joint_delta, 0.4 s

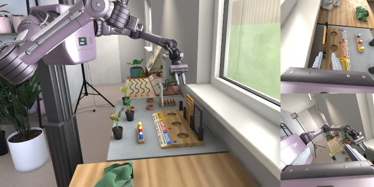R joints 40 58 -16 113 -61 56 -97, 404 -104 562, -21 97 -7, 91 17 -38, 110. L joints 79 57 -99 77 -39 30 -132, 594 239 222, 24 -65 -72, -94 -34 -1, 27. Torso joints 940. Base. Camera 700 -907 522, -29 91 -30, 96 29 -5

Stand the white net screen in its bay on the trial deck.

R501500499499500500499500 L494627478551482542423500 B500500500
